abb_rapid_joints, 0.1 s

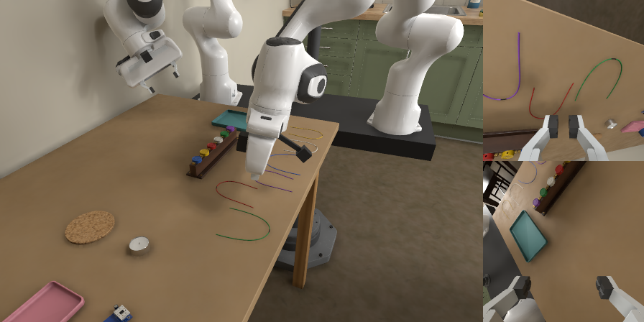R joints -10 -17 -6 159 50 53 92, 422 -366 953, 13 62 -77, 62 -66 -42, 80. L joints 25 37 1 100 0 29 -54, 704 48 878, 22 -12 -97, 96 20 20, 13. Camera 1285 251 1292, -78 -32 -53, -37 93 -2
T_ROB_R: MoveAbsJ [-10.1,-17.2,-5.6,158.9,49.5,53.5,92.2], vmax, fine, tool0;
T_ROB_R: g_MoveTo 80.0;
T_ROB_L: MoveAbsJ [25.2,36.5,0.7,100.0,0.5,28.8,-53.7], vmax, fine, tool0;
T_ROB_L: g_MoveTo 12.5;

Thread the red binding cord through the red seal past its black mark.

T_ROB_R: MoveAbsJ [-10.2,-17.1,-5.6,158.8,49.5,53.6,92.2], vmax, fine, tool0;
T_ROB_L: MoveAbsJ [24.5,43.3,2.9,89.3,-3.2,35.9,-62.9], vmax, fine, tool0;
